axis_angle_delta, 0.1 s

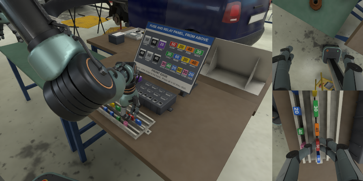R 299 -448 900, 8 -4 -100, 90 -43 9, 5, tips 0 -11 146, 12 11 146, -12 11 147. L 514 360 1084, 0 0 -100, 0 -100 0, 126, tips 0 75 145, 12 -74 147, -12 -74 147. Base. Camera -226 -625 1442, 78 23 -59, 29 -96 1

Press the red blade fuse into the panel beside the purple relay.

right position: 0.0 -0.1 0.1; gripper: 0.0; thumb: 0.0 3.2 -2.1; index: 0.0 -2.5 -1.3; middle: 0.0 -2.5 -1.4
left position: 0.0 0.0 0.0
base: 0.0 0.0 0.0
